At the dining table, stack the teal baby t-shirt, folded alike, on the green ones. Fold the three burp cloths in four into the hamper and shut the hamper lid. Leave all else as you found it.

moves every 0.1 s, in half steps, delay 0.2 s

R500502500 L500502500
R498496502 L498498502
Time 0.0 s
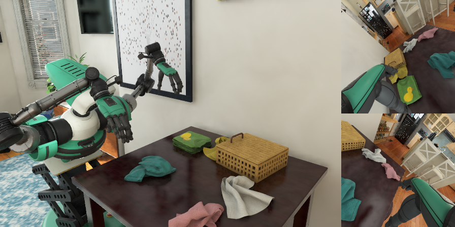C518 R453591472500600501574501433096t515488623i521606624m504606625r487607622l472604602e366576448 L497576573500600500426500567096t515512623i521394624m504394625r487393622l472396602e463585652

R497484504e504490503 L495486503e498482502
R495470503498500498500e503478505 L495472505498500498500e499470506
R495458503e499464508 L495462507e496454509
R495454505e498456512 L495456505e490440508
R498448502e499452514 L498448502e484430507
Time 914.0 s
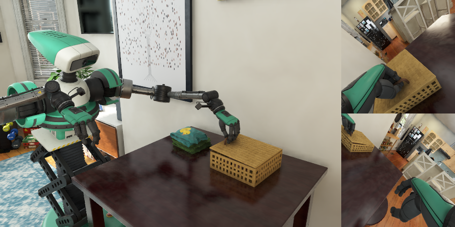C518 R427596469514599491583483447036t515521624i523572626m507573625r490540566l479539559e322569450 L565625527508599489438514577000t515451622i524448624m505452623r488453619l473446610e489592612

L523502518500504498500
L523504516500504498500
L522504516500504500500
L520502516
L518502515502502500500
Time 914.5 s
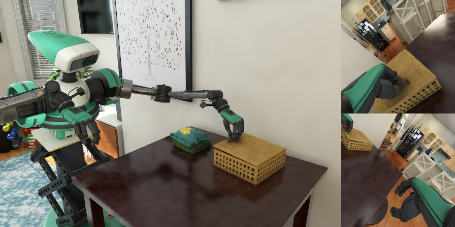C518 R427596469514599491583483447036t515521624i523572626m507573625r490540566l479539559e322569450 L571625531508599488442514580000t515451622i524448624m505452623r488453619l473446610e490592610

L516502511
L513502508500500500500
hold
L504502503500500500500
hold
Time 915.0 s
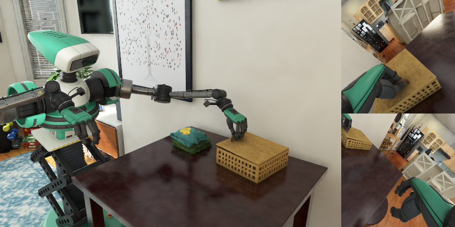C518 R427596469514599491583483447036t515521624i523572626m507573625r490540566l479539559e322569450 L575625534507599488444514582000t515451622i524448624m505452623r488453619l473446610e490591607

hold
Lt503478488m500504498r500499501
Lt502486493i497509496m500500499r500496501l499501499
Lt501502500i498501499m500493501r499491502l499497500
Lt500513503i499494501m500491502r499491501l499495500
Lt500514503i499494501m500490502r499491501l499496500
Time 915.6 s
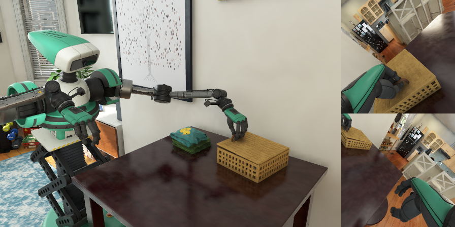C518 R427596469514599491583483447036t515521624i523572626m507573625r490540566l479539559e322569450 L575625534507599488445514582000t515451622i523448625m504451623r488451620l473445610e490591606

Ll500495499
Lt500506501i499498500
Lt500502500i499499500l500498500
Lt500502500i499498500m500498500r500498500l500498500
Lt500504500i499496500m500496500r500496500l500496500
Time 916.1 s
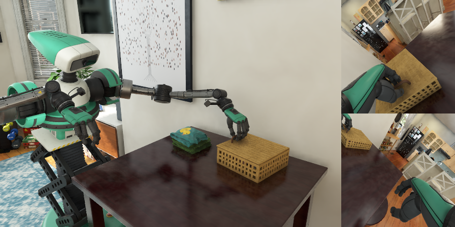C518 R427596469514599491583483447036t515521624i523572626m507573625r490540566l479539559e322569450 L575625534507599488444514582009t515465625i522441626m504441625r487440622l472438609e490591606

Li500496500
Ll500498500
Lt500502500i500498500m500498500r500498500l500499500
Lt500502500i500498500m500498500r500498500l500498500
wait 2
Lt500502500i500498500m500498500r500498500l500498500
L500500502t500504500i500497500m500497500r500497500l500497500
